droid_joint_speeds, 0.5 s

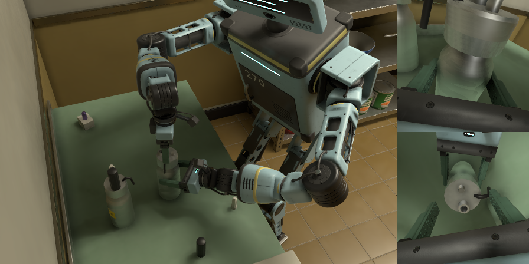R joints 114 9 -81 76 88 -99 106, 535 -7 221, 1 0 -100, 63 77 1, 84. L joints 101 34 -115 103 119 22 138, 536 -9 105, 50 -84 -21, -86 -51 0, 75. Torso joints 437. Base. Camera 988 685 1096, -46 -55 -70, -77 64 0

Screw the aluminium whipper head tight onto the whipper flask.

[0.00, 0.00, 0.00, 0.00, 0.01, 0.01, -2.23, 0.24, 0.01, 0.00, 0.00, 0.00, 0.01, 0.00, 0.00, 0.43, -0.001, 0.000, 0.000, 0.000]
